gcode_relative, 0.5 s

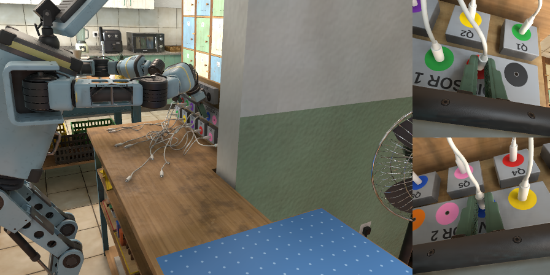R 698 -80 157, 44 1 -90, 0 100 1, 12. L 703 220 154, 57 -1 -82, 1 100 -1, 12. Base. Camera 51 -1337 568, 44 83 -35, 89 -46 3

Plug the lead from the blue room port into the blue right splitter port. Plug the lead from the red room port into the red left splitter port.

T1 G91 G1 X-0.8 Y-0.1 Z-0.4 A0.1 B0.2 C0.1 S26.3
T2 G91 G1 X-0.6 Y0.0 Z-0.1 A0.0 B0.0 C0.0 S24.6
M100 (base) -0.3 0.0 0.0
